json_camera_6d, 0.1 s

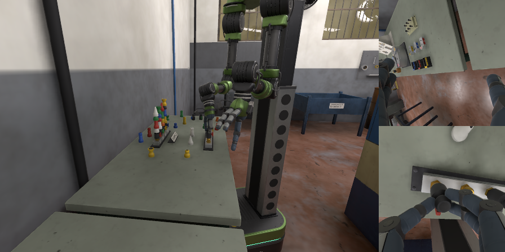R 114 24 1124, 0 89 46, -17 -45 88, 13, tips 0 -16 144, 12 13 146, -12 15 146. L 131 37 630, -41 84 -36, 40 52 76, 126, tips 0 75 145, 12 -74 147, -12 -74 147. Base. Camera 462, 0 -96 -29
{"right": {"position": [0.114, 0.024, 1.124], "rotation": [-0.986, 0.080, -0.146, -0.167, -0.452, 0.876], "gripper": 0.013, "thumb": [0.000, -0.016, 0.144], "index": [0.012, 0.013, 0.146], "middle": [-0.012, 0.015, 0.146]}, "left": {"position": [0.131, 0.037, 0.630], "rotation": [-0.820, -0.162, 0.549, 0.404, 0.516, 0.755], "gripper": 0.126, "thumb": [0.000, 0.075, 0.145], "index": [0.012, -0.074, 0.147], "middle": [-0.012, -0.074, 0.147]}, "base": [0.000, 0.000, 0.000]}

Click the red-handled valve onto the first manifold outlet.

{"right": {"position": [0.114, 0.040, 1.129], "rotation": [-0.985, 0.079, -0.155, -0.174, -0.444, 0.879], "gripper": 0.000, "thumb": [0.000, -0.002, 0.138], "index": [0.012, 0.001, 0.141], "middle": [-0.012, 0.002, 0.141]}, "left": {"position": [0.131, 0.037, 0.630], "rotation": [-0.820, -0.161, 0.549, 0.403, 0.518, 0.754], "gripper": 0.126, "thumb": [0.000, 0.075, 0.145], "index": [0.012, -0.074, 0.147], "middle": [-0.012, -0.074, 0.147]}, "base": [0.000, 0.000, 0.000]}
